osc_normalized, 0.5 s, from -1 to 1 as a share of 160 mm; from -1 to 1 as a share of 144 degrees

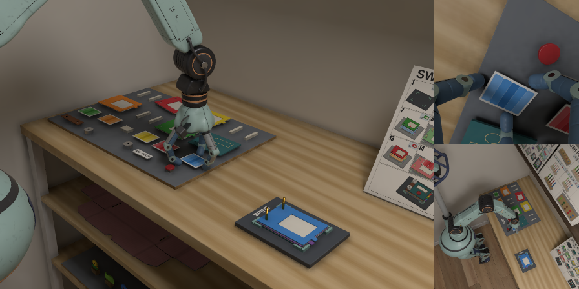R 445 -114 18, 0 -1 -100, 3 100 -1, 61, tips 0 -39 141, 33 19 141, -33 19 140. Base. Camera -264 -878 580, 64 62 -44, 70 -71 2

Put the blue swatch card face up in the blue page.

[0.000, -0.001, -0.023, 0.000, 0.000, 0.000, 0.27, 0.000, 0.028, -0.036, -0.023, -0.018, -0.030, 0.024, -0.013, -0.029, 0.000, 0.000, 0.000]
